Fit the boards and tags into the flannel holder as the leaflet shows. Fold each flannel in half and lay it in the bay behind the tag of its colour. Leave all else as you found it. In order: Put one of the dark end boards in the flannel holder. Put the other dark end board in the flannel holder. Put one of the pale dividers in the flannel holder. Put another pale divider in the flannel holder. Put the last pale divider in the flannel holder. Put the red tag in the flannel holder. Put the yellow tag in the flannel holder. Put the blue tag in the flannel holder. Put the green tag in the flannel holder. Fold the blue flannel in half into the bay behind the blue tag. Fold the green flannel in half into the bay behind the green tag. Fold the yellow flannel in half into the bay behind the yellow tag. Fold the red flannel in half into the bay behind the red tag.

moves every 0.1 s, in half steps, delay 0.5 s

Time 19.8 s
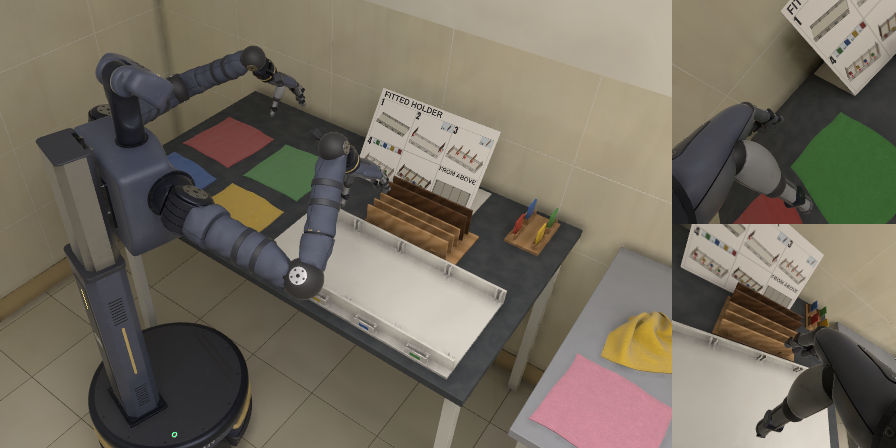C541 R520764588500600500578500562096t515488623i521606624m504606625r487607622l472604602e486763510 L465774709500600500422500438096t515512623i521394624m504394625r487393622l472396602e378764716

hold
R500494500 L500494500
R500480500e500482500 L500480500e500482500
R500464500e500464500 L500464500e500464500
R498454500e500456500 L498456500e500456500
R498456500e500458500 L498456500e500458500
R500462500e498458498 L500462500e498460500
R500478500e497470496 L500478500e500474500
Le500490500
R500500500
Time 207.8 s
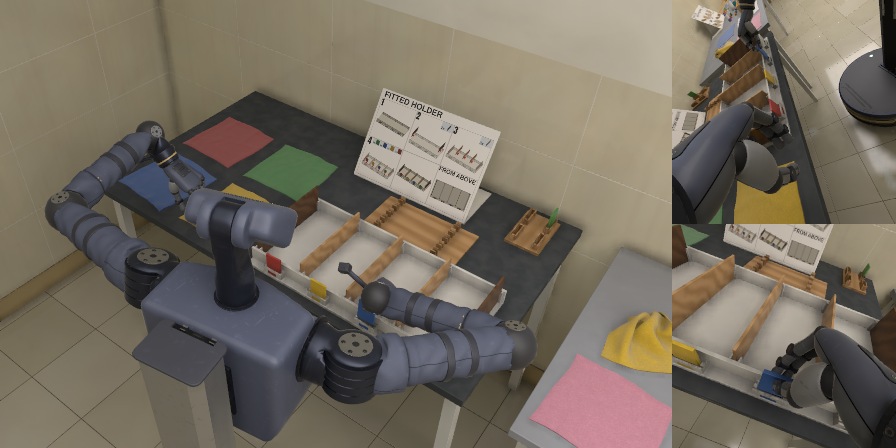C541 R526809533471593523560499580000t514538624i523553625m506554626r490543556l478542551e590751456 L405786594500600500412500547026t515473624i523432625m506433625r490460566l479461559e351744540

hold
Rm497490495
R500500500
hold
Rt502520492m499488493
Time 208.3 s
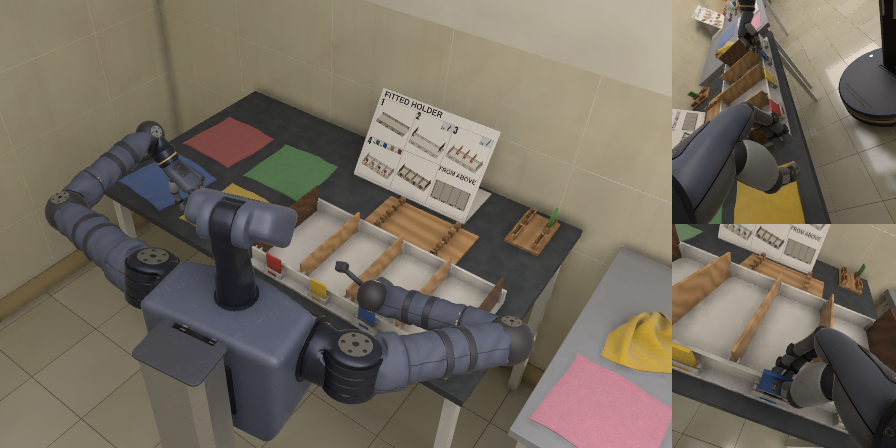C541 R526811534474594523562498578000t514538624i524553625m507554626r490543556l478542551e589752459 L405786594500600500412500547026t515473624i523432625m506433625r490460566l479461559e351744540

R500502500
R500506500
R500506500
R500506500
R500506498
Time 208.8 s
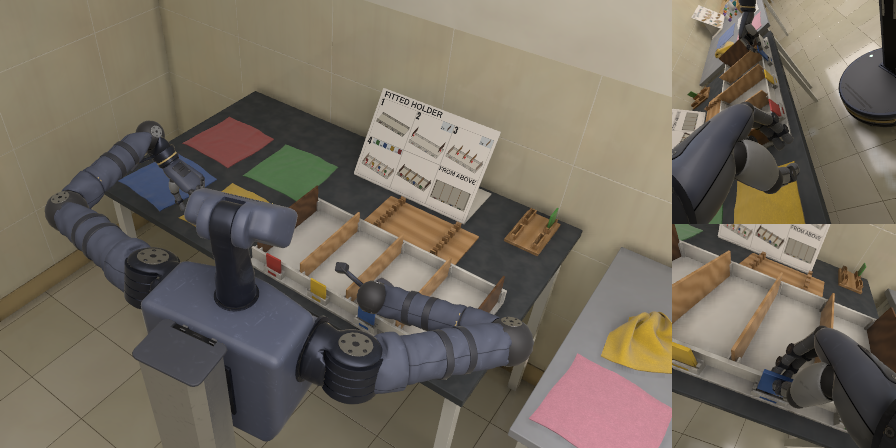C541 R526811534474594523562498578001t514538624i524553625m506554626r490543556l478542551e589752459 L405786594500600500412500547026t515473624i523432625m506433625r490460566l479461559e351744540

R500506498
R502506498
hold
R502506498
hold
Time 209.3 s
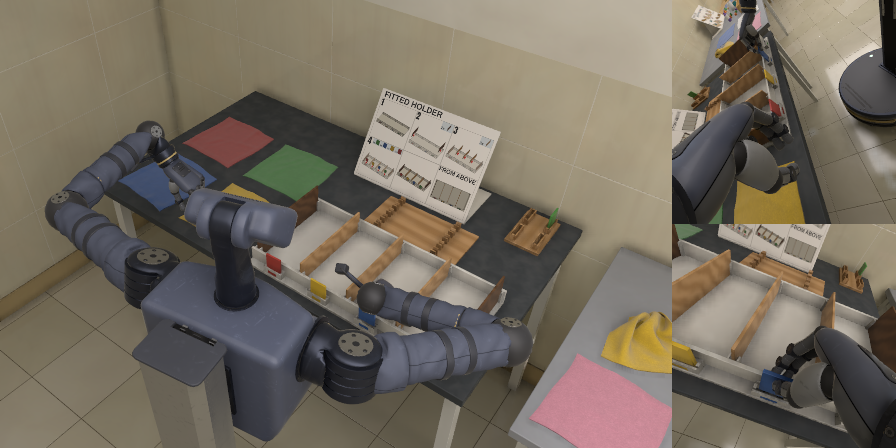C541 R526812534474594523562498578000t514538624i524553625m506553625r490543556l478542551e589753459 L405786594500600500412500547026t515473624i523432625m506433625r490460566l479461559e351744540

hold
R502502498
R502498498
R500496498
R500496500502502500500
R500496500
R500498498502500502500
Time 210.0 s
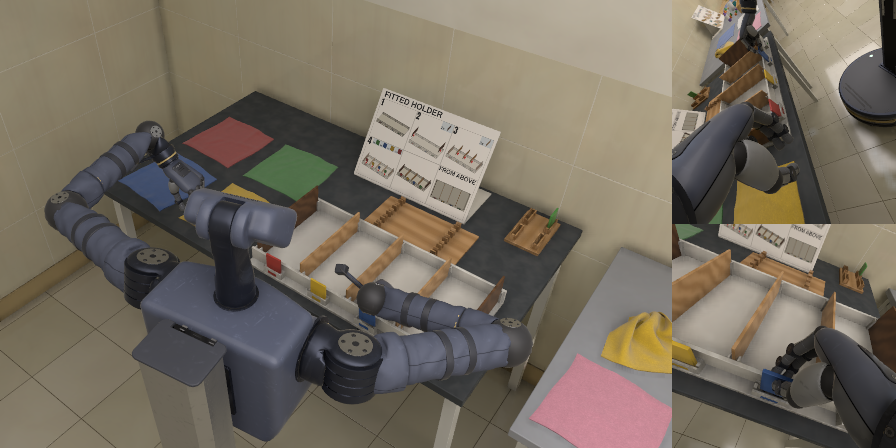C541 R526812534474594523562498578000t514538624i524553625m506553625r490543556l478542551e589753459 L405786594500600500412500547026t515473624i523432625m506433625r490460566l479461559e351744540

R500498498502500502500
R500500500502500502500
R500500500504500502500
hold
R500498498502502502500
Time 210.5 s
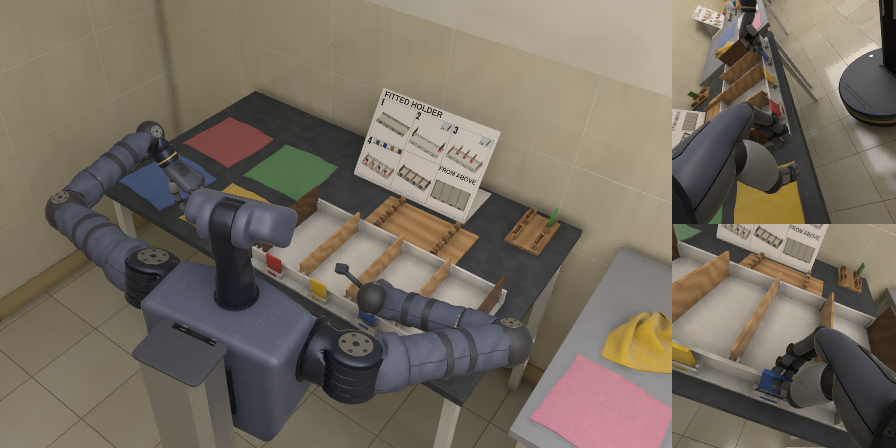C541 R526811534473593524563498578001t514538624i524553625m506553625r490543556l478542551e589753458 L405786594500600500412500547026t515473624i523432625m506433625r490460566l479461559e351744540

R500498498502502502500
R500500498502500502500
R498500500502500502500
R498498500504500502500
Rt503521492i497490496m500489495
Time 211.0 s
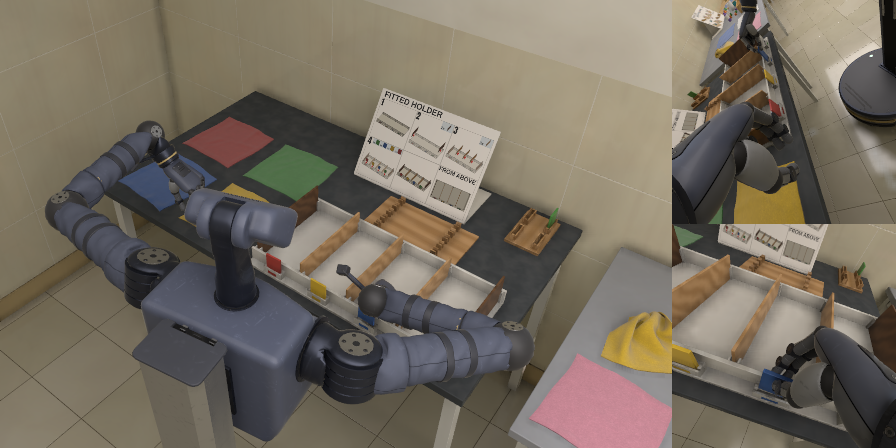C541 R526811534472592526563497578001t514538624i524553625m506553625r490543556l478542551e589753457 L405786594500600500412500547026t515473624i523432625m506433625r490460566l479461559e351744540

R500500498502502502500
R500500498502502502500
hold
hold
hold
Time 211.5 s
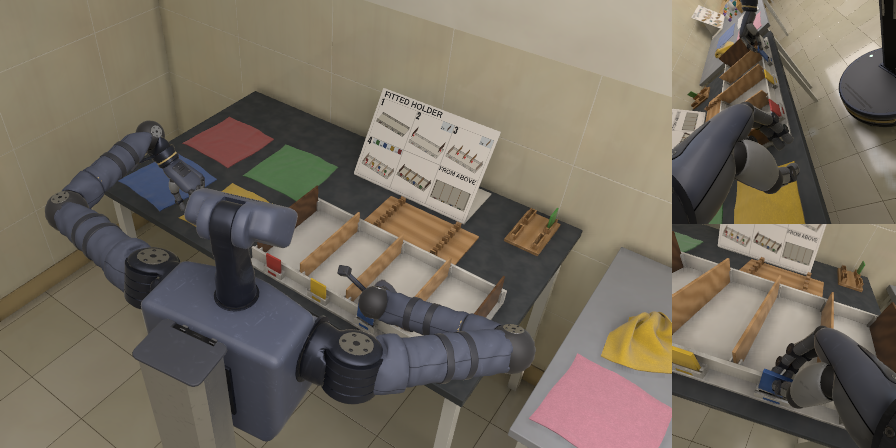C541 R525811534470591528563497577001t514538624i524553625m506553625r490543556l478542551e590754456 L405786594500600500412500547026t515473624i523432625m506433625r490460566l479461559e351744540

R500500500500498498500
R500500500498498498500
R500498500498498498500
hold
R500500500498498498500
hold
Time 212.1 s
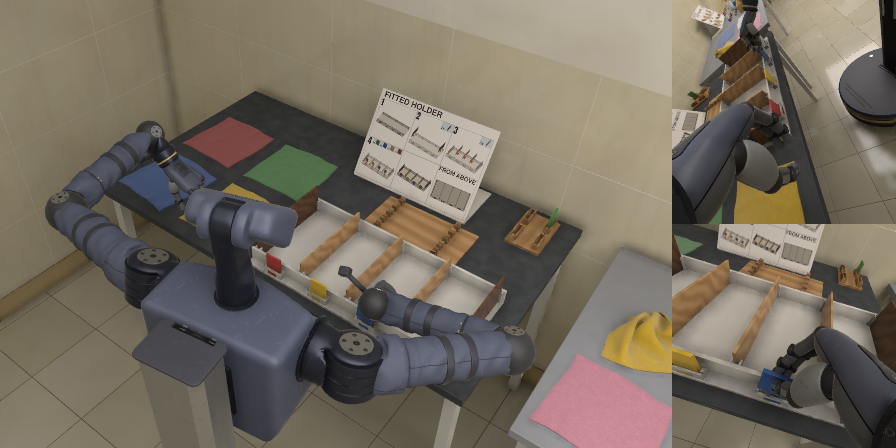C541 R525811533470591529564497577001t515538624i522553625m508553626r490543556l478542551e590754455 L405786594500600500412500547026t515473624i523432625m506433625r490460566l479461559e351744540

R500500500500498498500
R500500500500498498500
R500498500498498498500t502521491i499491496
hold
R500500500498500498500
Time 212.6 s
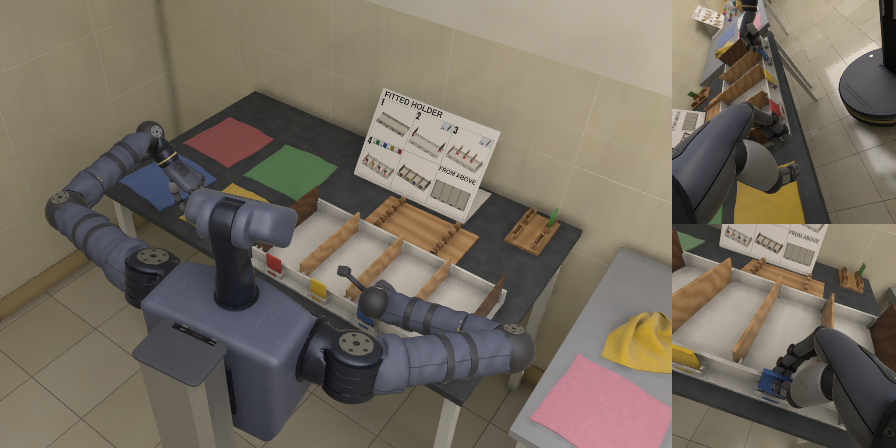C541 R525811533471592527562497578001t515538624i522553625m508553626r490543556l478542551e590753456 L405786594500600500412500547026t515473624i523432625m506433625r490460566l479461559e351744540

R500500500498498498500
R500500500498498498500
R500500500
R498500502500498498500
hold
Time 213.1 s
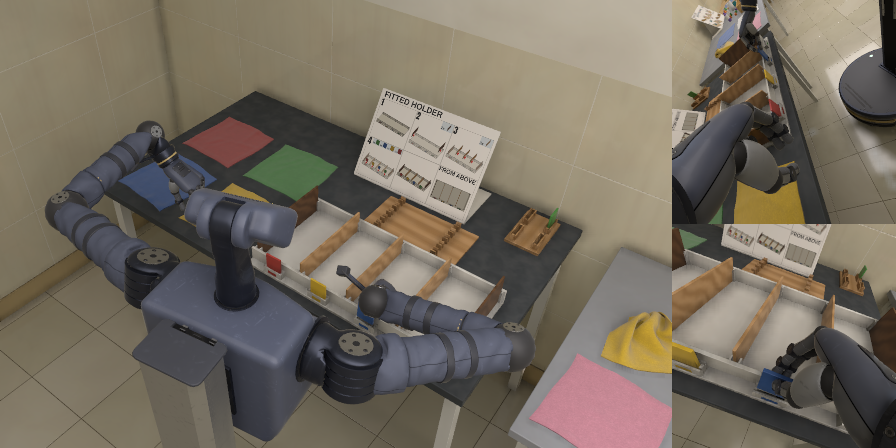C541 R526811533473593526561496579001t515538624i523553625m508553626r490543556l478542551e590753457 L405786594500600500412500547026t515473624i523432625m506433625r490460566l479461559e351744540

R500500500498498498500
hold
hold
R502502498
R502504498
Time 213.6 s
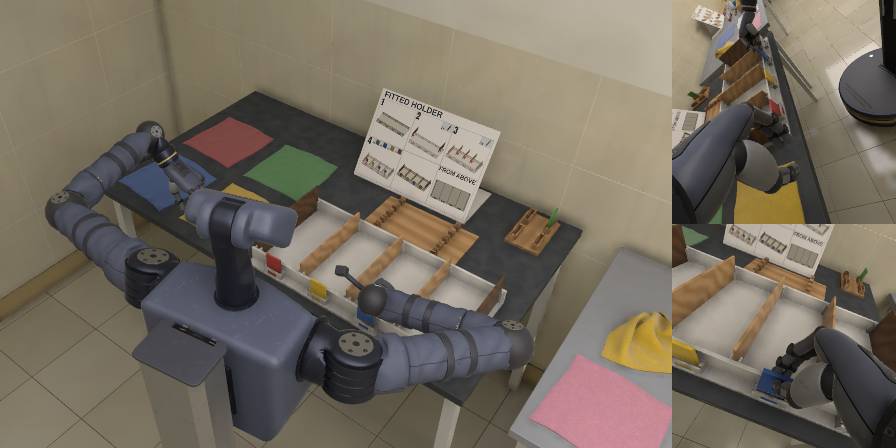C541 R525811534474593525560496580001t515538624i523553625m508553626r490543556l478542551e589753457 L405786594500600500412500547026t515473624i523432625m506433625r490460566l479461559e351744540

R500506498
R500506498
R500506500t503520492m498488493
R500506500
hold
hold
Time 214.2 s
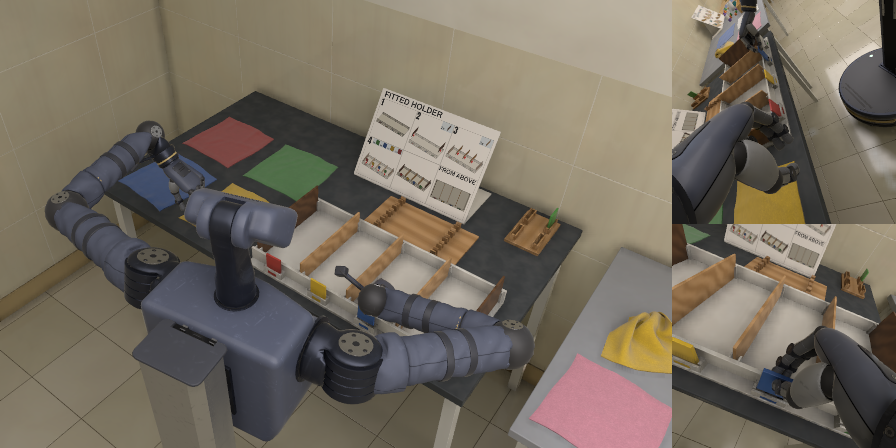C541 R526811533474594524559496580000t515538624i523553625m508553626r490543556l478542551e589753457 L405786594500600500412500547026t515473624i523432625m506433625r490460566l479461559e351744540

hold
R500502500
R500506500
R500508500
R500508500
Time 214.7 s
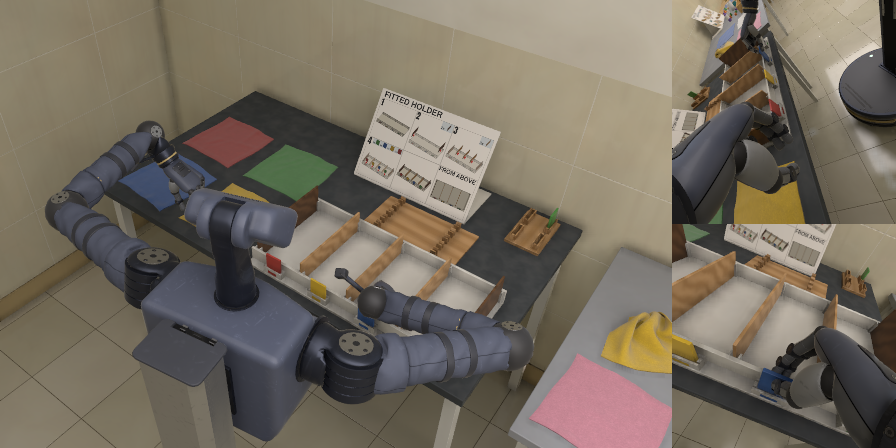C541 R526813533474594524559496580000t515538624i523553625m509553626r490543556l478542551e589753457 L405786594500600500412500547026t515473624i523432625m506433625r490460566l479461559e351744540

R500506500
R500506500
R500508498e498498504
R500508498
R500506500i498492497
R500506500
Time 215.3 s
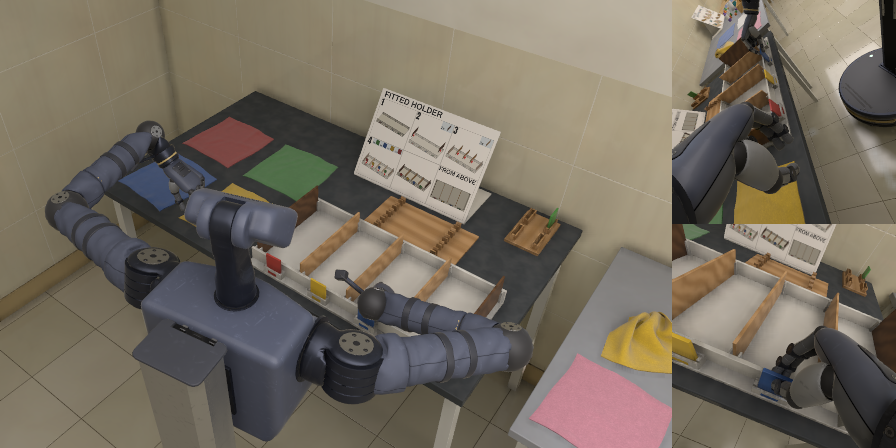C541 R526814533474594524559496580000t515538624i523553625m509553626r490543556l478542551e589754457 L405786594500600500412500547026t515473624i523432625m506433625r490460566l479461559e351744540

R500504500
hold
hold
R500504500
R500508500
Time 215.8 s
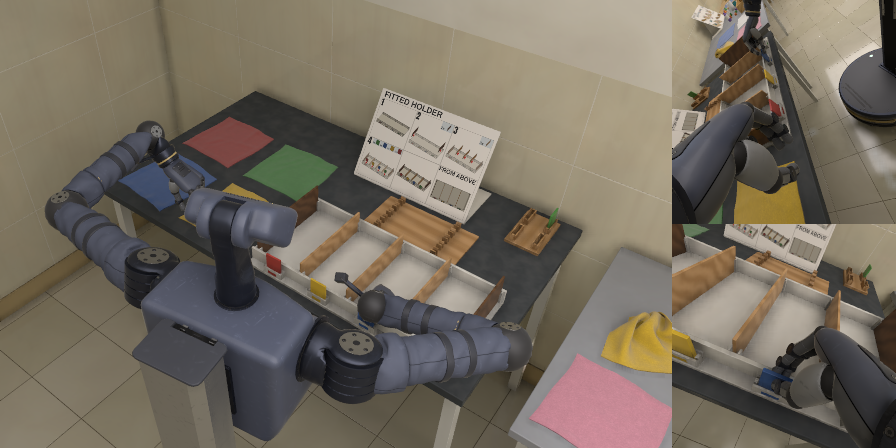C541 R526816533474594524559496580001t515538624i523554625m509553626r490543556l478542551e589754458 L405786594500600500412500547026t515473624i523432625m506433625r490460566l479461559e351743540

hold
hold
hold
R500502500t501511497i499496499m498494497
R500500498t500500501i500499500m500499500
R500500500t500499500i500501500m500501500
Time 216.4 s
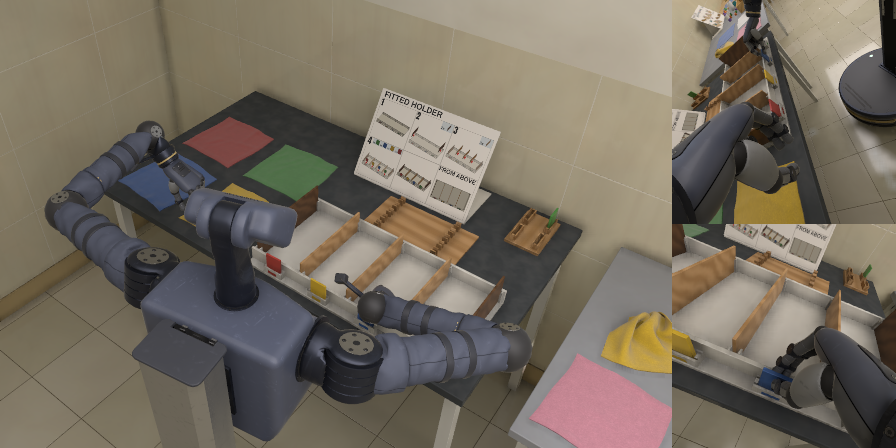C541 R526817533474594524559495580000t516538624i523554625m509553625r490543556l478542551e589755458 L405785594500600500412500547026t515473624i523432625m506433625r490460566l479461559e351743540

Rt500498499i500503499m501502499
R500500500t500497499i500504499m500504499
Rt500492499i500508500m501511499r500499502l500499501
Rt500492500i500509501m500510500r500497504l501498505
Rt500495500m498507500r500499505l500499503
R500498500r500499503l501499505
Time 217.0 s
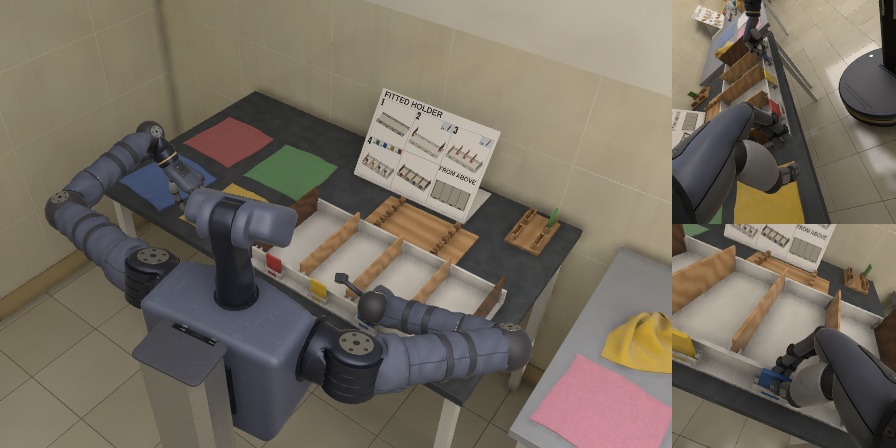C541 R526817533474594524559496580004t516536625i523555625m509555626r490543556l478542551e589755458 L405786594500600500412500547026t515473624i523432625m506433625r490460566l479461559e351744540

R500486500t499500500m498500500r500500502l501499504
R500470500r500500502
R500456500r500500502l500499502
R500448500r500500502
R500446500r500500502l500500501
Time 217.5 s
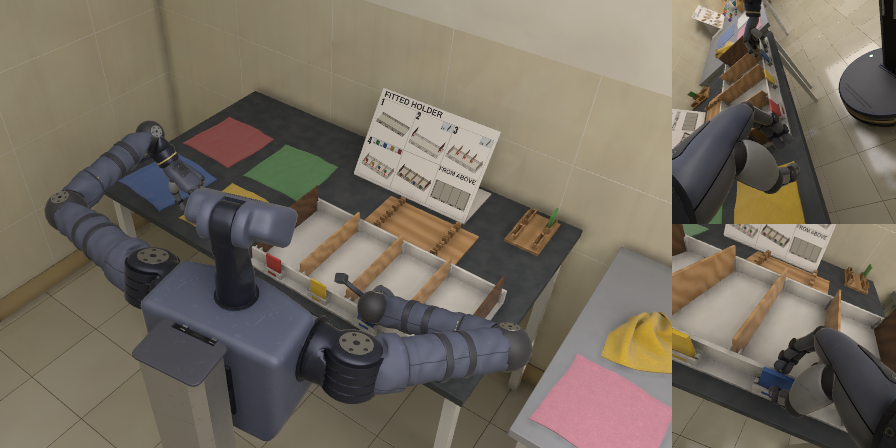C541 R526817533474594524559496580022t516528624i523565625m509566625r490541560l478540554e589755458 L405786594500600500412500547026t515473624i523432625m506433625r490460566l479461559e351743540

R500446498r500500502
R504446500500502500500r500500502
R512450501500506500500
R533466506500516500500r500499501
R551482508500524500500
